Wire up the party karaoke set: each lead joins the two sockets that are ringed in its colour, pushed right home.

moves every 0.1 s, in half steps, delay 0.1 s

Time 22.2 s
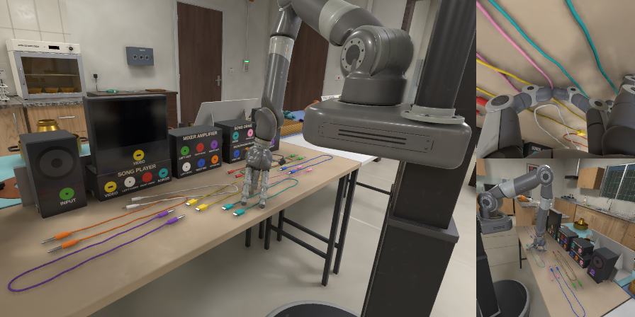C519 R513611474479598494505495400000t500483655i530621660m500503658r470611668e544447490

R502506496496502500500i500492506r500492505
R502496496488502499500r500492505
R500478498484504499500t500521488i500492506m500469474
R496456496486504497500t500521487i500492505m500468473
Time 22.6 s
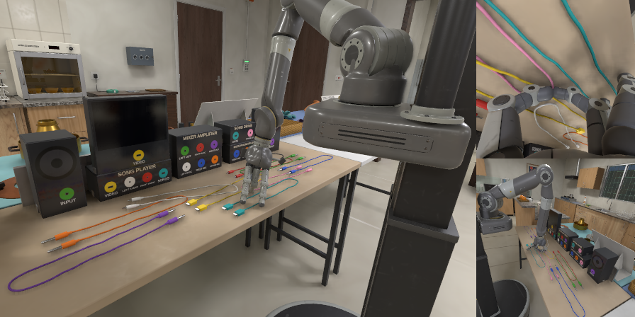C519 R514610473480597489504489401000t500485657i530614665m500503660r470601674e547446490

R492440496490502495500t500519488i500492505m500470475
R490434495494502494500t500518489i500492505m500472478
R490430497496502494500t500520488i500492505m500470475
R490430497496500492500t500522485i500492504m500467471
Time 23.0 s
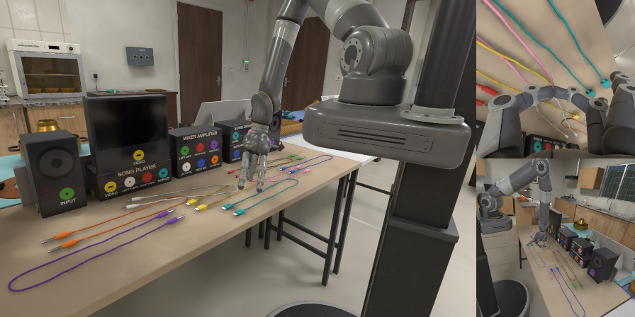C519 R512596472483597483501483402000t500485657i530605671m500504661r470599675e551436485

R490430497496500492500
R490430497498500494500i500496502e501444444
R492430498498500494500i500496502
R492432498498500494500
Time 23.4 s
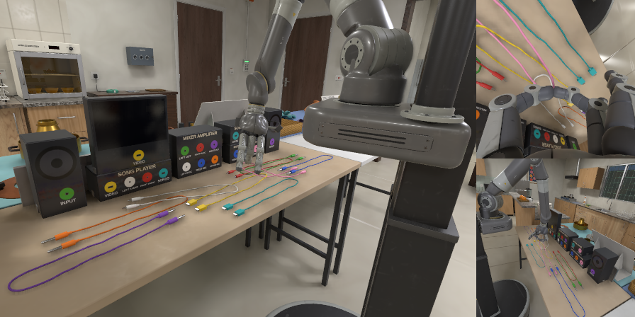C519 R510580472488597481500481402000t500486658i530598675m500504661r470599675e552422473

R490430499500500494500
R490430501500500492500
R490432501500500492500
R490432501500500494500
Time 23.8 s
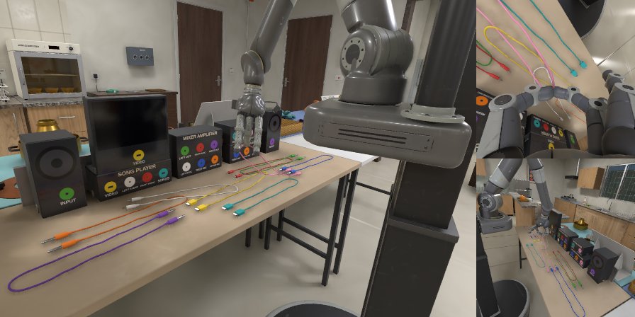C519 R508564471493598481499481402000t500486658i530595676m500504661r470599675e554412459

R492430500500500494500
R492430498500500494500
R492430498500500494500
R492430500
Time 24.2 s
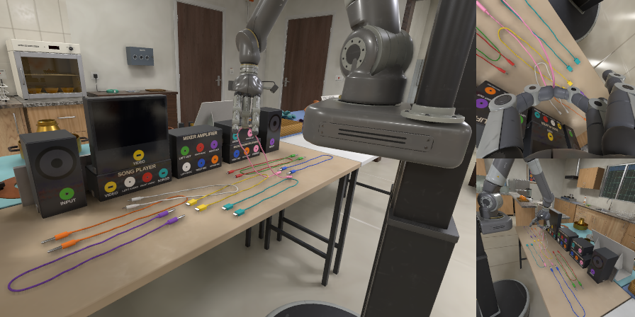C519 R506549471497598481498481402000t500486658i530595676m500504661r470599675e558405447

R494430500500500496500
R496432500
R494432498
R494430500
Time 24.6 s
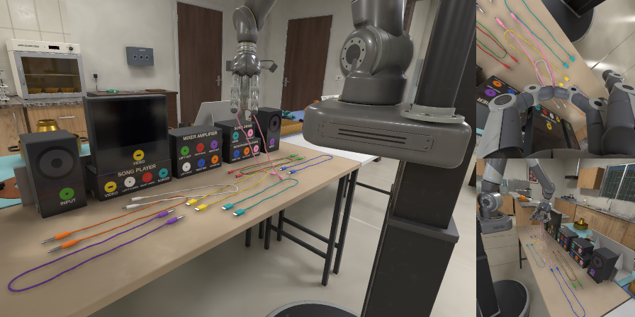C519 R505533471499598482498482402000t500486658i530595676m500504661r470599675e562400436

R496430498
R496430498
R496430498
R496430500498500498500
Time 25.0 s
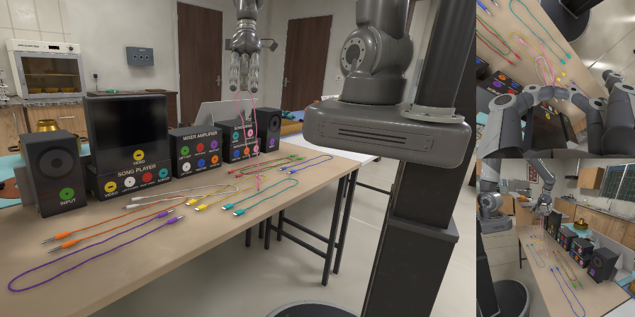C519 R504517471499598482498482402000t500486658i530595676m500504661r470599675e566398426

R496440500
R496454500
R498472498
R498488500
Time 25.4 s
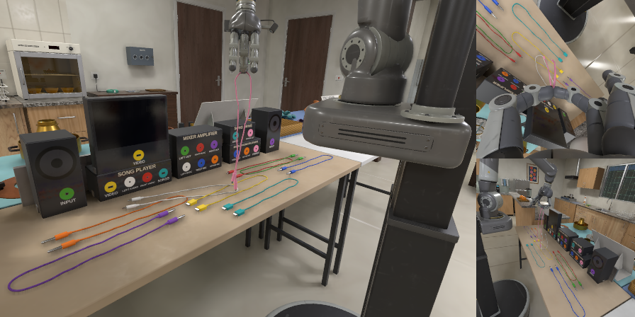C519 R504505471499598481497481402000t500486658i530595676m500504661r470599675e568397421

hold
hold
hold
hold
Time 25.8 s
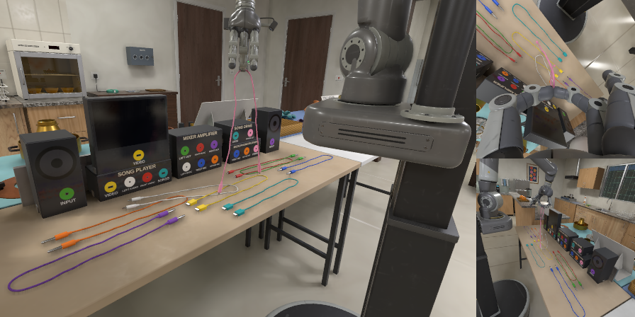C519 R503504471500598481497481402000t500486658i530595676m500504661r470599675e568397420

hold
hold
hold
hold
